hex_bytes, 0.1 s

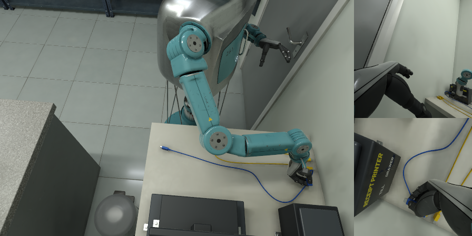R 533 862 220, 82 38 -42, -38 92 10, 4, tips 19 53 118, 22 71 127, 4 72 124. L 483 804 768, -3 30 -95, -84 51 19, 96, tips 15 12 123, 21 -106 124, 4 -106 125. Base. Camera 936, 2 87 49, 100 -3 0

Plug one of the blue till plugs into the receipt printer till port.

800800800800800800FFF8008008008008008007F67DF7F4800800800800800800000800800800800800800800800800800800800
